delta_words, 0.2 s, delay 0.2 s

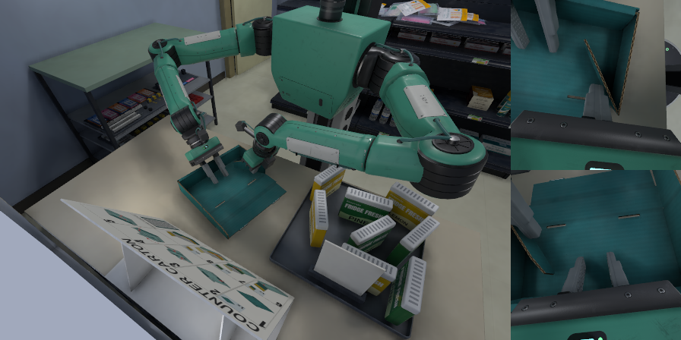R -121 599 560, 48 75 -46, -69 -1 -73, 34. L -8 585 580, -23 94 25, 73 -1 68, 0. Base. Camera 617, 0 71 70, 100 1 0

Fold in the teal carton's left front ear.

R left 1 down 8 tipaway 0 close 1 L right 6 up 3 near 14 tipaway 0 B500500500
